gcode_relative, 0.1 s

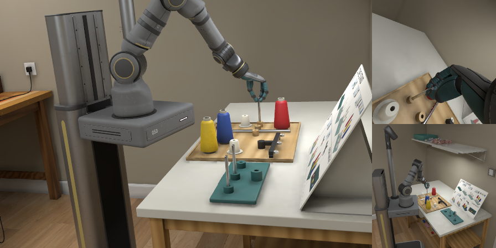R 319 392 874, 5 4 -100, 80 59 6, 1, tips 13 32 104, 20 45 105, 6 45 105. Base. Camera 1057 -1073 1246, -57 78 -26, 82 57 -9

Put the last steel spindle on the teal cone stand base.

G91 G1 X5.5 Y-9.1 Z9.2 A0.0 B0.0 C0.0 S0.0
